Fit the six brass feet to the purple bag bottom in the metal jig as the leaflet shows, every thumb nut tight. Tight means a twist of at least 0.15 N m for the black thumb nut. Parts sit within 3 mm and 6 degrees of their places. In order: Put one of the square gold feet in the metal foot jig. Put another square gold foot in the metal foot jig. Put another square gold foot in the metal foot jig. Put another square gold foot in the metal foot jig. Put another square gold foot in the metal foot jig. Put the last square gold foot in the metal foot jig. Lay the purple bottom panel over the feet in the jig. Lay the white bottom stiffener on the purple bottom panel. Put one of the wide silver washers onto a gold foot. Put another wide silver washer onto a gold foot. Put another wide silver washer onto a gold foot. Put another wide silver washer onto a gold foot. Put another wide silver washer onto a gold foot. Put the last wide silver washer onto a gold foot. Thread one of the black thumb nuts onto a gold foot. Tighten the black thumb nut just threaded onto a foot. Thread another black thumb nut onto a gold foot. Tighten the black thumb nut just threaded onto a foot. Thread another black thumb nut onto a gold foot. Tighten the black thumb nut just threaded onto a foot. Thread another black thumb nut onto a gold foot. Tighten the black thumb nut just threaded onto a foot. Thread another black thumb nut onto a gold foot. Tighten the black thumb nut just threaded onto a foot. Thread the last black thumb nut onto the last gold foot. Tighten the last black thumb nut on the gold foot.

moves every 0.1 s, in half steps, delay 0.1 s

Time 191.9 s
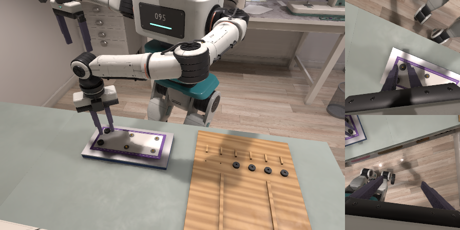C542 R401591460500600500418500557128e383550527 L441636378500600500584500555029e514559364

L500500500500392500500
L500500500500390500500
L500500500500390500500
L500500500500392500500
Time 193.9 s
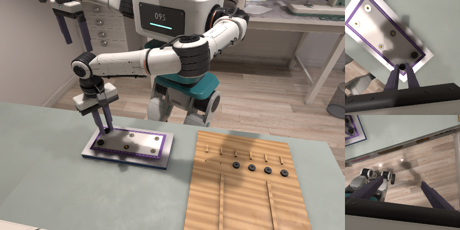C542 R401591460500600500418500557128e383550527 L441636378500600500427500432021e513555365

hold
L500500500500546500500
L500500500500592500500
L500500500500606500500
L500500500500608500500
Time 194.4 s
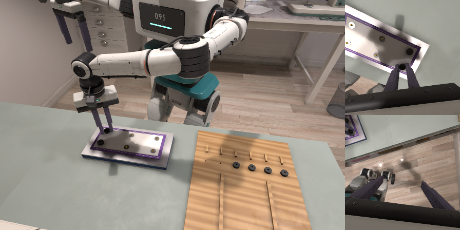C542 R401591460500600500418500557128e383550527 L441636378500600500404500471021e513556365

L498500498500608500500
L498500498500608500500
L498500498500610500500
L498500500500610502500
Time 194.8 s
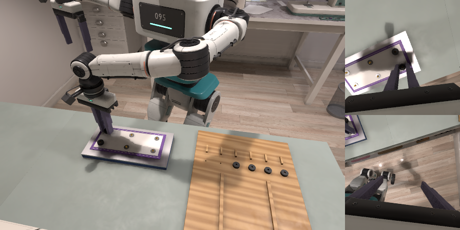C542 R401591460500600500418500557128e383550527 L441636378501600500420501560021e513558365

L498500500500608502500
L498500500500608502500
L498500500500608500500
L498500500500608500500
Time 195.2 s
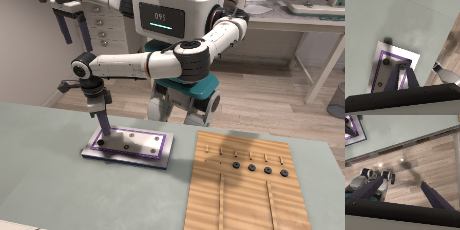C542 R401591460500600500418500557128e383550527 L441636378500600500481500598021e514558364

L498500500502610502500
L498500500502610502500
L498500500500608500500
L498500500500608500500
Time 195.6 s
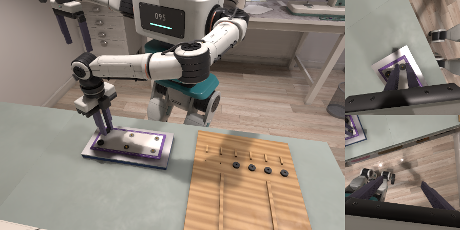C542 R401591460500600500418500557128e383550527 L441636378501600500568500573021e514559364

L498500502500608502500
L498500502502608502500
L498500502502610500500
L498500502500610500500
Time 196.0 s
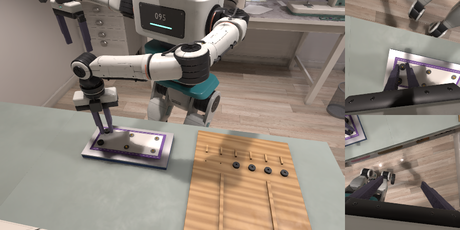C542 R401591460500600500418500557128e383550527 L441636378500600500600500499021e514560364

L498500502500608502500
L498500502502608502500
L498500502502610500500
L500500502500610500500
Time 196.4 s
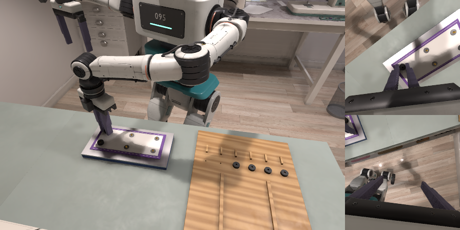C542 R401591460500600500418500557128e383550527 L441636378500600500566500425021e514561364

L500500502500608502500
L500500500500600500510
L500500500500562500508
L500500500500522500500
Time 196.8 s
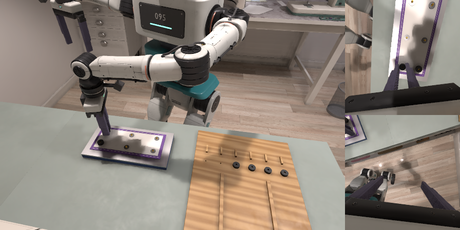C542 R401591460500600500418500557128e383550527 L441636378500600500506500400021e514561364

L500500500
L500500500500492500500
L500500500500452500500
L500500500500412500500e500490498
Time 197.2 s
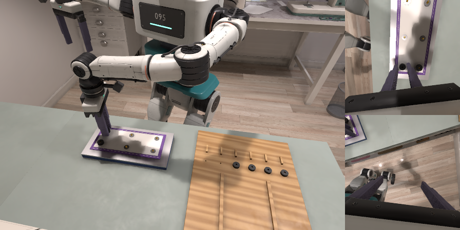C542 R401591460500600500418500557128e383550527 L440636378500600500509500400029e514561364

L500500500500394500500
L500500500500392500500
L502500500500392500500
L500500500500392500500
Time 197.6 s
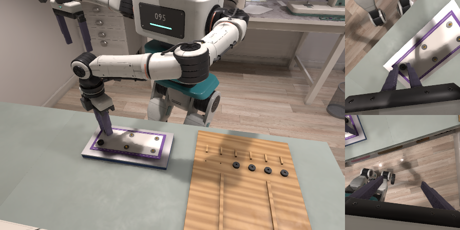C542 R401591460500600500418500557128e383550527 L441636378500600500584500446029e514559364

L500500500500390500500
L500500500502390500500
L500500500500392500500
L500500500500392500500
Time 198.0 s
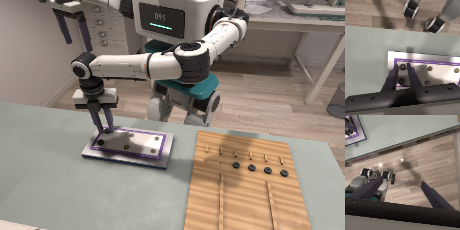C542 R401591460500600500418500557128e383550527 L440636378500600500596500526029e514559364

L500500500500392500500
L500500498500392500500
L500500500500392500500
L500500500500392500500
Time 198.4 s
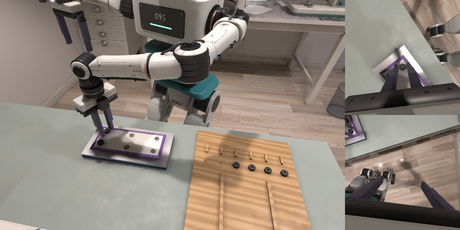C542 R401591460500600500418500557128e383550527 L440636378500600500545500589029e514559364

L500500500500392500500
L500500500500390500500
L500500500500390500500
L500500500498392500500e498490502
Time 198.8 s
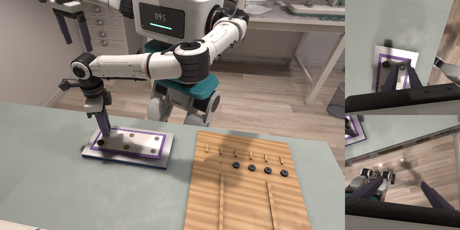C542 R401591460500600500418500557128e383550527 L441636378500600500464500593029e514559364

L500500500498392500500
L500500500500392500500
L500500500500392500500
L500500500500392500500
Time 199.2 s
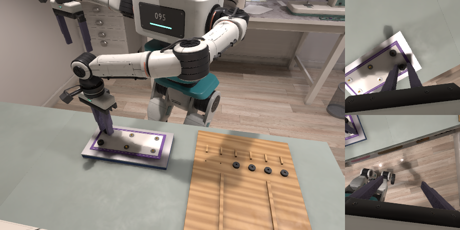C542 R401591460500600500418500557128e383550527 L441636378500600500411500545029e513558364

L500500500500392500500
L500500500500392500500
L500500500500392500500
L500500500500398500471
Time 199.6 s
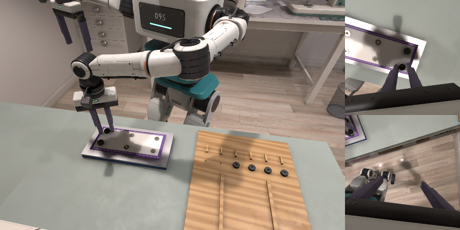C542 R401591460500600500418500557128e383550527 L440636378500600500411500455029e513557364

L500500500500436500500e498490502
hold
hold
L500500500500500500500
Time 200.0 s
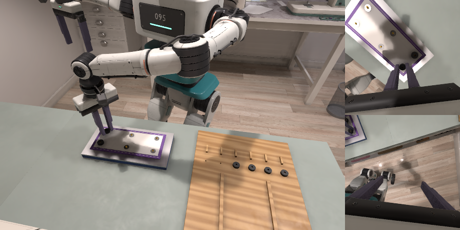C542 R401591460500600500418500557128e383550527 L441636378500600500427500432021e513556365

hold
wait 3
L500500500500546500500
L500500500500594500500
L500500500500608500500
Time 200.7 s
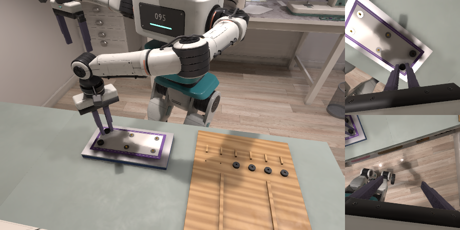C542 R401591460500600500418500557128e383550527 L441636378500600500412500452021e513556365

L500500500500608500500
L500500500500608500500
L498500500500604500500
L498500498500578500500
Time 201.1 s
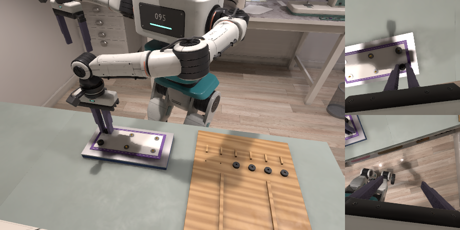C542 R401591460500600500418500557128e383550527 L441636378500600500409500541021e513557365

L498500498500550500500
L498500500500538500500
L498500500500536502500
L498500500500536502500
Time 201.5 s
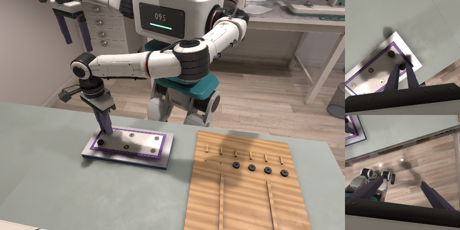C542 R401591460500600500418500557128e383550527 L441636378500600500428500569021e513558364

L498500500500536500500
L498500500500534500500
L498500500500534500500
L498500500500536502500
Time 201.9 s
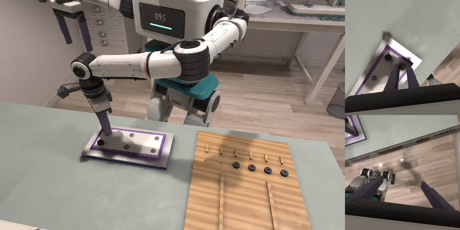C542 R401591460500600500418500557128e383550527 L441636378501600500449500586021e513558364

L498500500500536502500
L498500500500536500500
L498500500500540500500
L498500500500566500500
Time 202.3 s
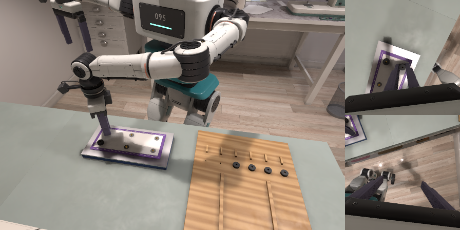C542 R401591460500600500418500557128e383550527 L441636378500600500472500596021e514559364

L498500500500594502500
L498500500500606502500
L498500500500604500500
L498500500500578500500
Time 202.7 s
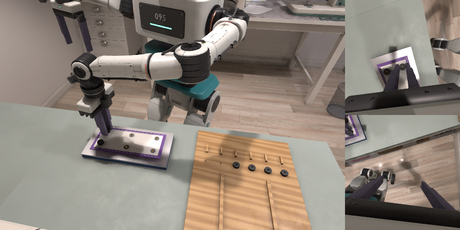C542 R401591460500600500418500557128e383550527 L441636378501600500550499587021e514559364

L498500500500550502500
L498500500500538502500
L498500502500536500500
L498500502500536500500
